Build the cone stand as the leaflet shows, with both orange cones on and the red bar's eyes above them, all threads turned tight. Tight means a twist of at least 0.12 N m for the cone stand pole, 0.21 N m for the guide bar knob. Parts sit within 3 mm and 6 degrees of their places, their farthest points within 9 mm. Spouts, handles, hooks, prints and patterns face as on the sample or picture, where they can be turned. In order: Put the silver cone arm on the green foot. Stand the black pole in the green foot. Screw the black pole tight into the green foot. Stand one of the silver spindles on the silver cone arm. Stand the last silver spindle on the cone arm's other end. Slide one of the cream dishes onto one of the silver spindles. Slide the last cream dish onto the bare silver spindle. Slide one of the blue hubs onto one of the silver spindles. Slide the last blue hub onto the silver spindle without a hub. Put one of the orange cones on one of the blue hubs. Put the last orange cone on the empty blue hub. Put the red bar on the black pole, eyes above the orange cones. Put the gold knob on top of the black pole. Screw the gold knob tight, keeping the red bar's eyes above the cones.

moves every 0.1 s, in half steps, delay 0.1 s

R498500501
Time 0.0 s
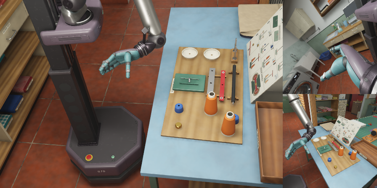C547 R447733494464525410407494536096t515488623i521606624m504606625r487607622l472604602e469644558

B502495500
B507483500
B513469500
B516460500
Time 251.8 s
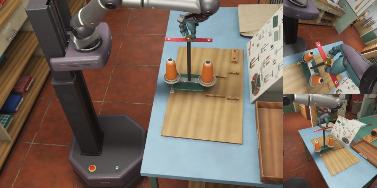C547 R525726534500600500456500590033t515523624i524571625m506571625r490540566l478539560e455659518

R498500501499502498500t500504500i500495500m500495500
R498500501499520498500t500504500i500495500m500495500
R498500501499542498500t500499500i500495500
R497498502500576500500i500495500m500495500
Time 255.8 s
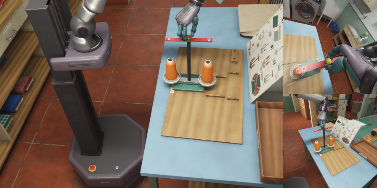C547 R525726534500600500424500435022t517528624i524565625m506564625r490543556l478542550e461648567

R496488498500378500500t499496500i500505500m500505500
R497494499500370500500t499495500i500506500m500507500r500498504l500498504
R497498499500368500500r500499503l500499503
R497500499499368498500t499498500m500503500r500498507l501498506
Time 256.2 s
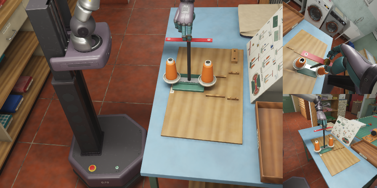C547 R525725534500600501478501402031t516523624i524569625m506569625r490543557l478541551e446640567

R498500501499368498500r500499504l501499503
R498498501499370498500r500500504l500500502
R497498499499384498500r500500502l500500502
R497498499501398497500r500500502
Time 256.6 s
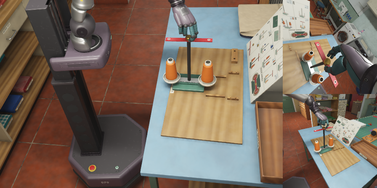C547 R525725534499600501552501414036t515521625i524572625m506572625r490541563l479540556e430634563

R497498499501410497500r500500502
R498498497501420497500r500500502l500500502e473498467
R500496496500426496500r500499501
R499496494501428497500r500499501
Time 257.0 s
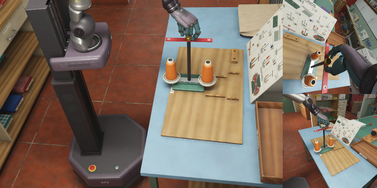C547 R525725535499600501589502455036t515521624i524572625m506572625r490541565l478539558e423632559

R498496497501428497500l501500501
R499498498499422498500
R500498500501414497500
R500498500501406497500
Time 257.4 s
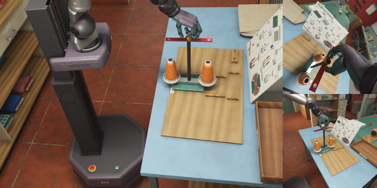C547 R525725534499600500600501495036t515521624i524572625m506572625r490540566l479539560e422633553

R500498500501392497500
R500498500501380497500e545536394
R499498498501372497500
R498498497502368499500
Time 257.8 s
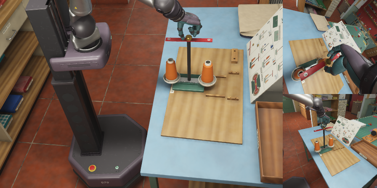C547 R525725534499600499586501552036t515521624i524572625m506572625r490540566l479539560e427636539

R496498498502368499500
R496500498502368499500
R496504498500368500500
R496508498498376501500
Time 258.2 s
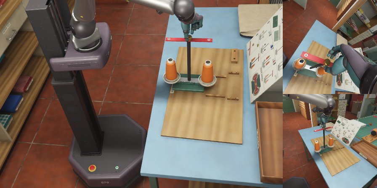C547 R525724534501600500526499597036t515521625i524572625m506572625r490540566l479539560e439647523

R497510499498396501500
R497508502498422501500
R497504502498454501500
hold
